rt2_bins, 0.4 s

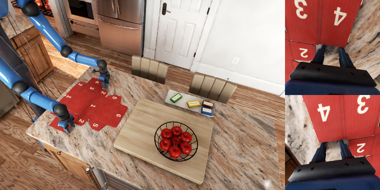R 595 -247 12, 0 -1 -100, 0 100 -1, 45. L 595 247 12, 1 0 -100, 0 100 0, 46. Base. Camera 1285 -667 1123, -23 63 -75, 92 38 4

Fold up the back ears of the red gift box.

0 138 160 148 141 128 128 133 138 97 148 117 128 128 131 128 128 128
